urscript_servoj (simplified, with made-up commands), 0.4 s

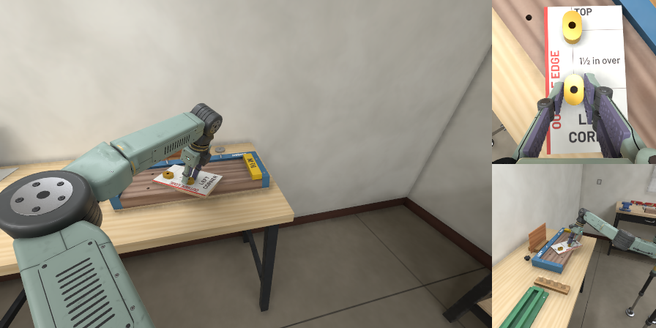R joints -37 111 89 85 94 95 -96, 846 -4 96, 29 31 -91, 74 -67 1, 27. Torso joints 558. Base. Camera 242 -27 491, 82 -26 -52, -30 -95 0
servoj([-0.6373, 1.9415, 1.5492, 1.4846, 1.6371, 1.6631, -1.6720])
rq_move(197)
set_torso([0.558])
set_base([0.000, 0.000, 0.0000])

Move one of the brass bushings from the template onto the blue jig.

servoj([-0.7405, 1.9328, 1.5096, 1.5703, 1.6391, 1.6044, -1.5174])
rq_move(254)
